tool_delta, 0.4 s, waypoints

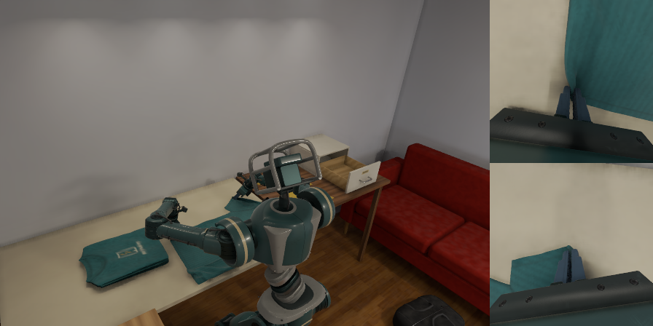R -3 1146 1737, -54 81 21, 38 1 92, 4. L -316 1149 1347, 0 100 1, 57 1 -82, 7. Base. Camera 1944, 2 46 89, 100 -5 0

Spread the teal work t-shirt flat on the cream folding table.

R499494501500499500501 L500505501500500500495 B500500500
